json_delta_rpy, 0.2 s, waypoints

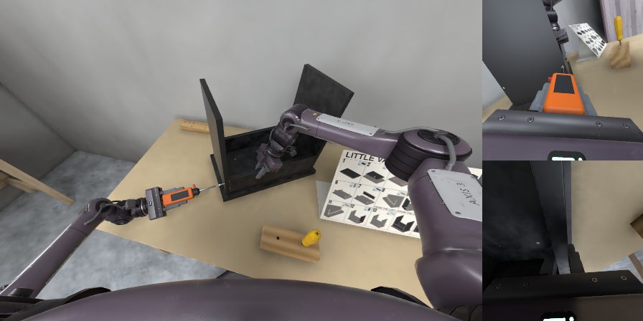R 524 -69 876, -14 40 -91, -95 -32 0, 18. L 424 227 869, 32 -95 0, -86 -29 -42, 42. Base. Head 0 50. Camera 130 2 1432, 64 0 -77, 0 -100 0

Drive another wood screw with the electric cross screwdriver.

{"right": {"position": {"x": -4.1, "y": 5.1, "z": -11.3}, "rotation": {"roll": 0.0, "pitch": 0.1, "yaw": 0.1}, "grip": 0.00}, "left": {"position": {"x": 3.9, "y": -9.7, "z": 0.5}, "rotation": {"roll": -0.1, "pitch": -0.1, "yaw": 0.1}, "grip": 0.29}}
